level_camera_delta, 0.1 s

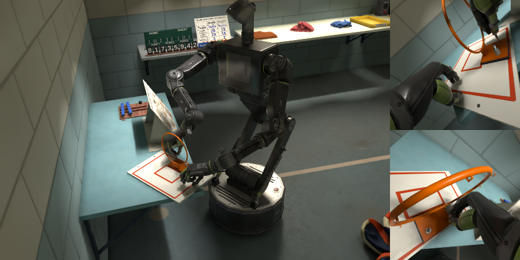R -150 945 1388, 0 100 0, -99 0 12, 5, tips 16 37 125, 24 57 125, 6 56 125, -10 43 56, -22 42 51. L -83 985 1200, -41 91 4, 91 41 -9, 30, tips 15 -25 124, 24 -69 125, 6 -70 125, -10 -40 66, -22 -39 59. Base. Camera 1724, -3 51 86, 100 6 0

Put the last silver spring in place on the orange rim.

R500504499500500500495t501507498i499497499m500496498r500499501l500500500 L503509501500500499514t499513502i500500500m500500500r500500500l500500500
